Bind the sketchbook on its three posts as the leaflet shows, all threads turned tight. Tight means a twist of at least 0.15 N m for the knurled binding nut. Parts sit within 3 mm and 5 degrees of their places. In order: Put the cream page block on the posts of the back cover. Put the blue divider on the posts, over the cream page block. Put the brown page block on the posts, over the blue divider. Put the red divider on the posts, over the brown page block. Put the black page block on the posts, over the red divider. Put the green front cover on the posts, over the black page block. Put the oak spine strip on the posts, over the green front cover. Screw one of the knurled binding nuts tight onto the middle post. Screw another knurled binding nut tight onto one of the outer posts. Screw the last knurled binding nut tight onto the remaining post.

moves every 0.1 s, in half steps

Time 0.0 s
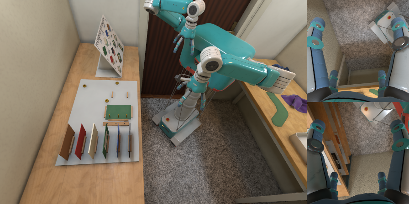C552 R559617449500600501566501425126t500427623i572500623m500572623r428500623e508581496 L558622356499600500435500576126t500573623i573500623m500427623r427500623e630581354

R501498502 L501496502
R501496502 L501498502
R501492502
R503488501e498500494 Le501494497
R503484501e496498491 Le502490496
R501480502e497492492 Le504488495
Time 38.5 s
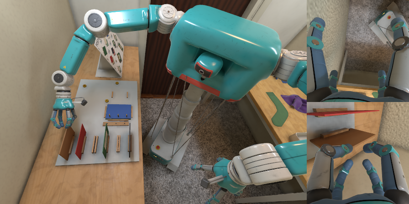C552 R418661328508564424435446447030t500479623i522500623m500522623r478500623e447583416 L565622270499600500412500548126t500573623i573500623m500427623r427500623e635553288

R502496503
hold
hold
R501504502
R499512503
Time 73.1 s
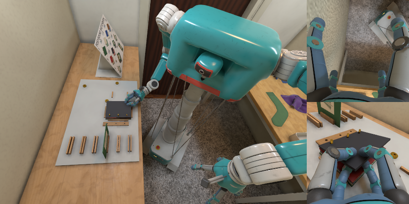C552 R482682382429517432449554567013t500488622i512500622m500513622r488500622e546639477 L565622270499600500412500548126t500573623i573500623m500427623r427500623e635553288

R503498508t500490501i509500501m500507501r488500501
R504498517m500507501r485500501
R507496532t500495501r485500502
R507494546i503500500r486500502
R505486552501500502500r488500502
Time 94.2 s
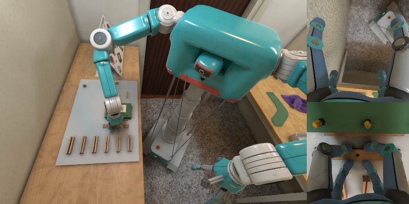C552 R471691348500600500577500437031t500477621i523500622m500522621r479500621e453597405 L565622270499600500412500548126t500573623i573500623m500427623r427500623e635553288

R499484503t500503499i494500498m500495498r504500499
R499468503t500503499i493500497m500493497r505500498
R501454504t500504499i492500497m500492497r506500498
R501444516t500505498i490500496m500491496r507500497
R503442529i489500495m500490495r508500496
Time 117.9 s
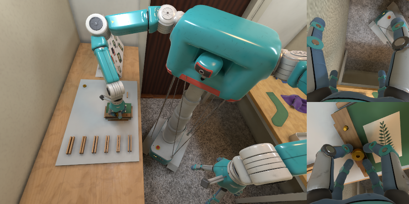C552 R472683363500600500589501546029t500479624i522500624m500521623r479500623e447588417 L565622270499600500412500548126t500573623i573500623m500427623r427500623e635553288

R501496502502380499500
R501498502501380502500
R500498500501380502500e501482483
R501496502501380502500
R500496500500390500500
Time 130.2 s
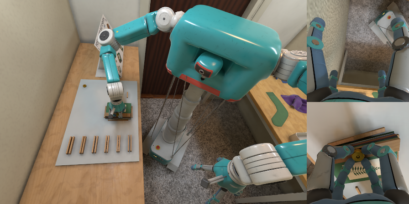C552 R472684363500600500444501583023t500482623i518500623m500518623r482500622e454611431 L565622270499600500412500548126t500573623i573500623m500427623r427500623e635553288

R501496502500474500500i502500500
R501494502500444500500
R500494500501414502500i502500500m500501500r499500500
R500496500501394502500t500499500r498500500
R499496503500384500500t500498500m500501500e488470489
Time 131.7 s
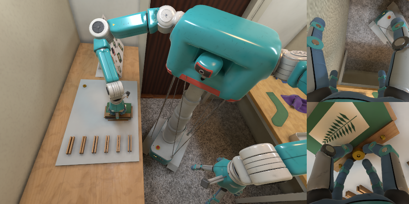C552 R471683364500600499526500404029t500478623i521500623m500521623r479500623e448595423 L565622270499600500412500548126t500573623i573500623m500427623r427500623e635553288

R503498501501380502500
R500496500501380502500
R500496500503380501500
R501496502502382499500
R501498502500382500500e497478485
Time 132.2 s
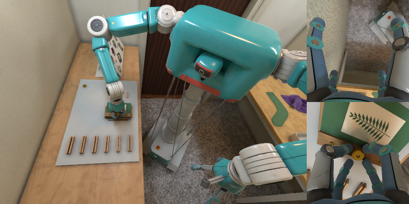C552 R471683364500600500596500470029t500478623i521500623m500521623r479500623e447591420 L565622270499600500412500548126t500573623i573500623m500427623r427500623e635553288

R501498502500380500500
R501496502501380502500
R501498502501380502500
R501498502500380500500
R501498502500382500500
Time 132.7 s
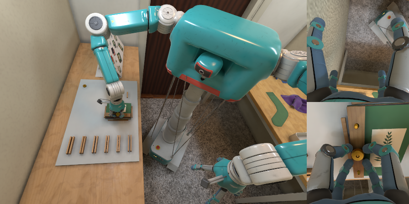C552 R472683364500600500560500580029t500478623i521500623m500521623r479500623e447586416 L565622270499600500412500548126t500573623i573500623m500427623r427500623e635553288

R500496500501382502500
R501496502501380502500
R501498502500388500500
R501502502500430500500
R501504502500474500500
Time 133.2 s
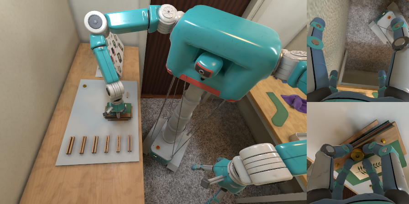C552 R471683364500600500472500596029t500478623i521500623m500521623r479500623e447584414 L565622270499600500412500548126t500573623i573500623m500427623r427500623e635553288

R501502502
hold
hold
R499500503t500506499i496500500m500496500r505500500
R498498504
Rm500496500
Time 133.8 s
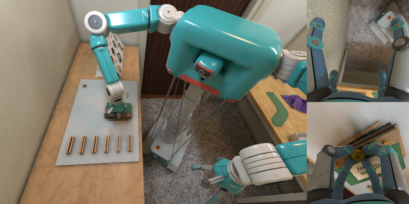C552 R471684364500600500467500594023t500482623i519500623m500519623r482500623e447584414 L565622270499600500412500548126t500573623i573500623m500427623r427500623e635553288

R498498501500504500500t500501500i496500500m500496500r505500500
Rt500499500i496500500m500496500r500500499
R499498503498512501500i496500500m500498500r500500499
R499498503498548501500t500508496i490500495m500490495r512500494e500500500
R501498502500586500500t500517491i481500488m500480488r523500487
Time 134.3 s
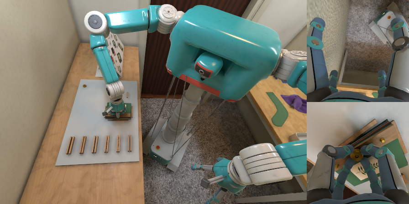C552 R471684364500600499476501597021t500481623i516500623m500516623r482500623e447584414 L565622270499600500412500548126t500573623i573500623m500427623r427500623e635553288

R502498499499604498500t500519490i478500485m500477485r528500484
R502496499499610498500
R501496502500612500500t500514493i482500489m500481489r522500488
R500496500500614500500i482500490m500482490r521500489
R500496500498614501500r521500488
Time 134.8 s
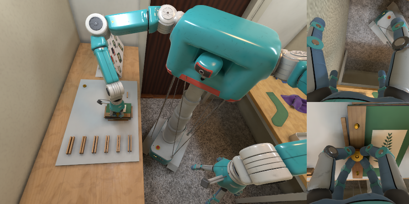C552 R471684364500600500575500566017t500484622i514500622m500514622r484500623e447588417 L565622270499600500412500548126t500573623i573500623m500427623r427500623e635553288

R498496501498614501500
R498496501499612498500t500516491i480499487m499479487r524499486
R498498501499612498500t500518490i477499485m499476485r527499483e501510509
R498498501500614500500t500519488i475499482m499474482r529499480
R498496501500614500500i475499483m499474482r529499481
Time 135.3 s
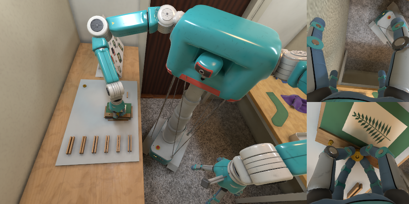C552 R472684364500600500595500469016t500485622i514500622m500514622r485500622e448592420 L565622270499600500412499548126t500573623i573500623m500427623r427500623e635553288

R498496501500614500500i475499483m499474482
R499496503500612500500i475499483m499474482r528499481
R499496503500602500500
R499498503500592500500
R499498503500582500500
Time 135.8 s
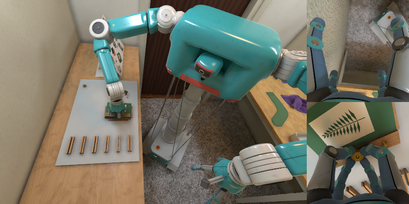C552 R472684363500600500528500404016t500485622i514500622m500514622r485500622e448596423 L565622270499600500412500548126t500573623i573500623m500427623r427500623e635553288

R499496503500576500500e502508506
R499498503500572500500
R499498503500572500500
R499496503500572500500
R499496503497572499500t500518489i474499482m499473481r528499481
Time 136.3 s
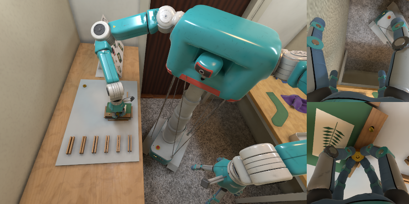C552 R471684363500600500463500407017t500485622i515500622m500515622r485500622e449599425 L565622270499600500412500548126t500573623i573500623m500427623r427500623e635553288

R499498503498572501500t500519489i474499482m499473482r528499481e502506506
R501498504500568500500m499474483r528499482
R499498503500542500500i474499482m499474482r527499482
R499498503500516500500
hold
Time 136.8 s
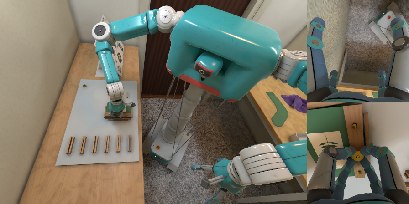C552 R471684363500600500427500432016t500485622i515500622m500514622r485500622e450601426 L565622270499600500412500548126t500573623i573500623m500427623r427500623e635553288

hold
R501498502500534500500
R501498502499564498500
R502500503499576498500i472499481m499474482r526499482
R502500503500572500500
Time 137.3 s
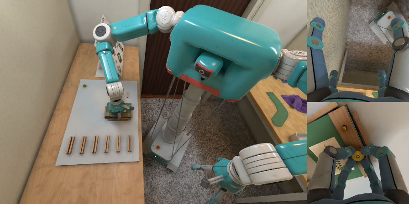C552 R471684363500600500407500463016t500485622i515500622m500514622r486500622e450603427 L565622270499600500412500548126t500573623i573500623m500427623r427500623e635553288

R501500502500546500500
hold
hold
R501500502500532500500
R501500502500564500500i472499482r526499483
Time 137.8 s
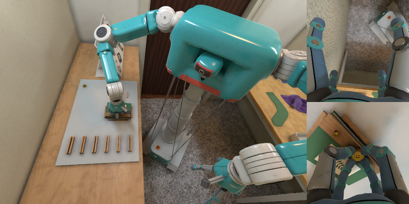C552 R471684363500600500400500491016t500485622i515500622m500514622r486500622e451605428 L565622270499600500412500548126t500573623i573500623m500427623r427500623e635553288

R501500502500576500500i472499482r526499483e504512507
R501500502498570501500i472499481r526499482
R501500502500544500500i472499481r526499482
R501500502500518500500i472499481r526499483
hold
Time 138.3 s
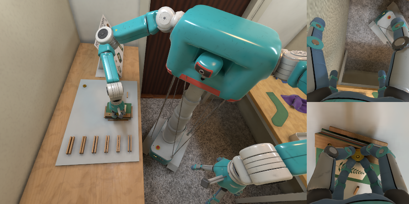C552 R471684364500600500407500537016t500485622i515500622m500514622r486500622e452607429 L565622270499600500412500548126t500573623i573500623m500427623r427500623e635553288

Ri472499481r526499483
R501500502500504500500i472499481r526499483
R501500502500530500500i472499481r526499483
R501500502500560500500i472499481r526499483
R501500502500574500500i472499481r526499483
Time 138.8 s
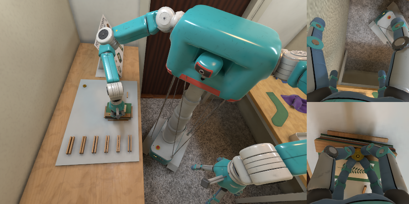C552 R471684364500600500418500557016t500484622i517500622m500513622r487500622e453609430 L565622270499600500412500548126t500573623i573500623m500427623r427500623e635553288

R502500499498572501500i471499480m500476483r524498484
R500500500500546500500i471498480r524498484e504506502
Ri471498480m500475483r524498484
Ri472498481r525498484
Ri471498481r525498484
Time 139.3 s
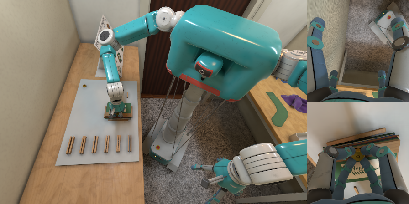C552 R471684363500600500441500581017t500484622i516500622m500515622r486500622e454611431 L565622270499600500412500548126t500573623i573500623m500427623r427500623e635553288

Rt500515492i477499487m500480488r519499489
Rt500505498i492499497m500493497r507499497
R501498502t500499500i501500500m500501500r499500500
Rt500498500i502500500m500502500r498500500
Rt500497500i503500500m500502500r498500500
hold
Rm500501500
Rr498500500
Ri502500500
R500498500
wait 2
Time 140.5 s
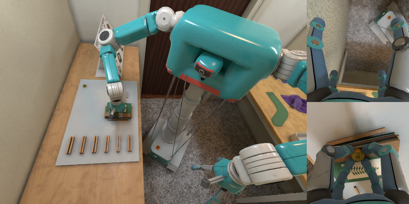C552 R471684364500600500442500581024t500481623i520500622m500518622r482500622e454611431 L565622270499600500412500548126t500573623i573500623m500427623r427500623e635553288

R500494500498480501500
R500492500498454501500
R501494502500426500500m500501500r498500500
R501496502500406500500t500499500m500502500
R500496500500396500500i501500501m500503501r497500501
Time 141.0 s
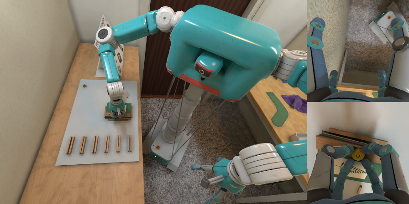C552 R471683363500600499406500533025t500480623i520500622m500519622r481500622e452608430 L565622270499600500412500548126t500573623i573500623m500427623r427500623e635553288

R498496501501394502500t500498501
R498498501501394502500e490476485
R501498502500392500500t500499500
R501496502500392500500
R501496502500394500500
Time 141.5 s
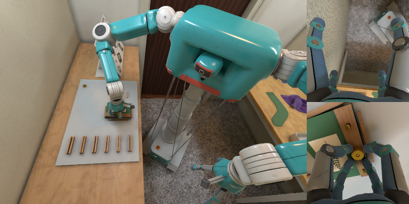C552 R471683364500600499421499439028t500479623i521500623m500521623r479500623e450602427 L565622270499600500412500548126t500573623i573500623m500427623r427500623e635553288

R501498502503394501500
R501498502501394502500
R500496500500392500500
R501498502500400500500e494478487
R501502502500438500500
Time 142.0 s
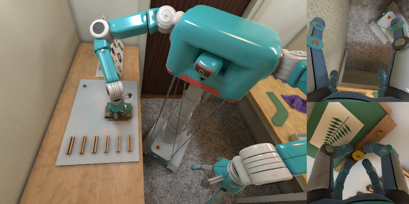C552 R471683364500600499496499400028t500479623i521500623m500521623r479500623e448597424 L565622270499600500412500548126t500573623i573500623m500427623r427500623e635553288

R501504502500478500500
hold
hold
R501498502
R504496502t500503500i496500500m500496500r504500500
Rt500504500m500495500r505500500
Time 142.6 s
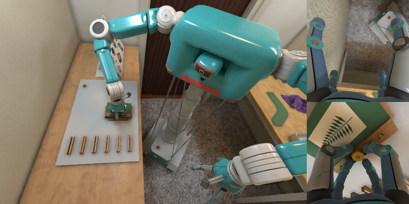C552 R471684364500600500506500400028t500479623i521500623m500520623r479500623e448596424 L565622270499600500412500548126t500573623i573500623m500427623r427500623e635553288

R501498502t500504500i495500500m500495500r505500500
Rt500504500i495500500m500495500r505500500
R501498502500502500500t500504500i495500500m500499500r501500500
R501498502500504500500t500501500i498500499m500497499r503500499
R501500502500508500500t500508496i488500494m500486493r514500493
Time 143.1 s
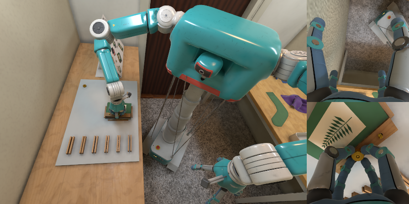C552 R472684364500600499504499400020t500483623i516500624m500517624r483500624e448596424 L565622270499600500412500548126t500573623i573500623m500427623r427500623e635553288

R501500502500528500500t500515491i477500486m500475485r525500485
R501498502500552500500t500520487i471500480m500469479r530500479
R501498502500564500500t500519488i472500481
R501498502500564500500t500518489m500471480r528500481
R502498503500542500500i474500482
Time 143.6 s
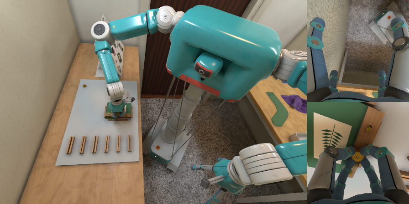C552 R472684364500600500458500409016t500485622i514500622m500515623r485500622e449599425 L565622270499600500412500548126t500573623i573500623m500427623r427500623e635553288

hold
hold
hold
R501498502500534500500
R501498502499564498500
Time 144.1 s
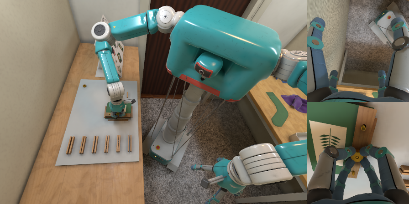C552 R472684363500600500443500418016t500485622i513500622m500514623r483500623e449600425 L565622270499600500412500548126t500573623i573500623m500427623r427500623e635553288

R501498504500576500500
R499500506500572500500i477500485m499472481
R501500504500546500500i476500484m499472481r530500480
R501500504500520500500
hold
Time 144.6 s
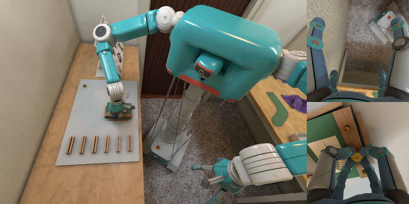C552 R472684363500600500415500448016t500485622i513500622m500514623r483500623e450603427 L565622270499600500412500548126t500573623i573500623m500427623r427500623e635553288

hold
R501500504500516500500m499472481r530500480
R501500504500530500500m499472481e501502502
R501500504500524500500m498473481
R502500506t500519488m498474482
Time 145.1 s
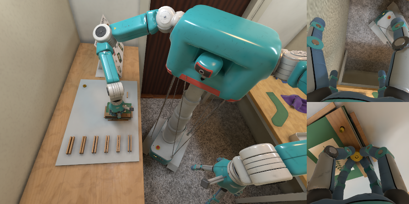C552 R471684363499600500408499460016t500484622i513500622m500514622r484500623e450603427 L565622270499600500412500548126t500573623i573500623m500427623r427500623e635553288

Rm498474482
Rm498474482
Rt500515491i481500489m498479487r523500486
Rt500505498i493500497m499492497r509500497
Rt500499500i501500500m500501500r499500500
Rt500498500i502500500m500502500r498500500
Rt500497500i503500500m500503500r497500500
Rt500496500i503500500m500503500r496500500
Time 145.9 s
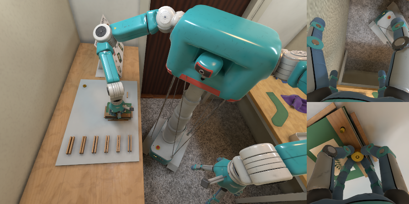C552 R471684363499600500408499461021t500482622i516500622m500517623r481500623e450603427 L565622270499600500412500548126t500573623i573500623m500427623r427500623e635553288

Rt500494500i507500500m500508500r495500500
Rt500493501m500509500
Rt500493501i505500501m500509500
Rt500494502m500507501
R501498502t500494502m500503501
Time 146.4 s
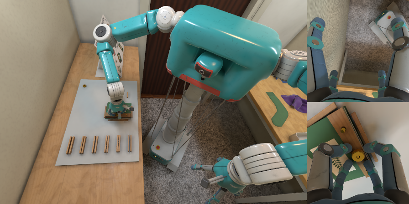C552 R471684364500600500408500461036t500477622i523500623m500525623r477500623e450603427 L565622270499600500412500548126t500573623i573500623m500427623r427500623e635553288

R501494502t500497501m500499501
R501490502500498500500t500501500i496500499m500496499r504500499
R497480502500494500500t500507497i490500496m500490496r510500496
R489468509500486500500t500509497i489500496m500489496r511500496
R474464522500470500500t500500501i503500501m500501501r497500501
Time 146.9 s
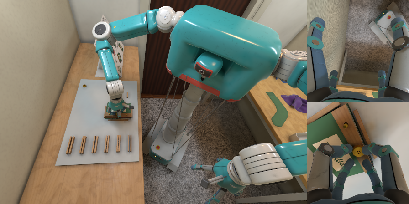C552 R471680365500600500410500456026t500480621i516500621m500519621r484500621e449600429 L565622270499600500412500548126t500573623i573500623m500427623r427500623e635553288

R457466536500454500500
R440474551500444500500
R428482565500438500500
R423488568500438500500t500499500
R420490567500442500500i501500500
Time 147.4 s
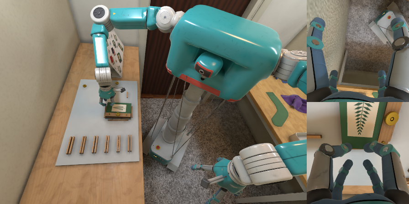C552 R454675379500600500443500418033t500477623i523500623m500523623r477500623e447587442 L565622270499600500412500548126t500573623i573500623m500427623r427500623e635553288

R420494567500446500500
R421496569500448500500
R421498569501450502500
R420500567501448502500
R423504568500446500500
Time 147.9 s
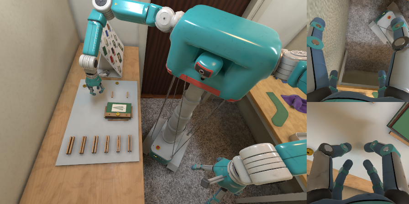C552 R432674397500600500487500401034t500476623i523500623m500523623r477500623e448577453 L565622270499600500412500548126t500573623i573500623m500427623r427500623e635553288

R423508568500446500500
R422512566501442502500
R425516564501436502500
R433522559501432502500e499520498
R444524549500434500500e499526496
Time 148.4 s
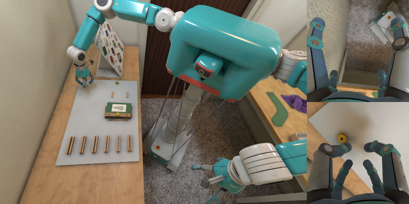C552 R412679414500600499542499409034t500476623i523500623m500523623r477500623e449579456 L565622270499600500412500548126t500573623i573500623m500427623r427500623e635553288

R463520534500448500500e499526496
R478512522501464502500e499518496
R492506510501482502500
R498500504500494500500
hold
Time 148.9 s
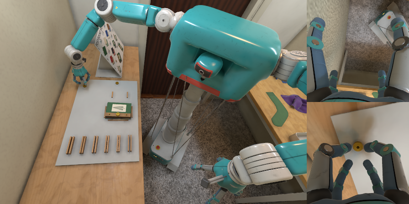C552 R406683419500600499566499424034t500476623i523500623m500523623r477500623e449583455 L565622270499600500412500548126t500573623i573500623m500427623r427500623e635553288

hold
R502504499
R502512499
R501524497501500502500
R502530499
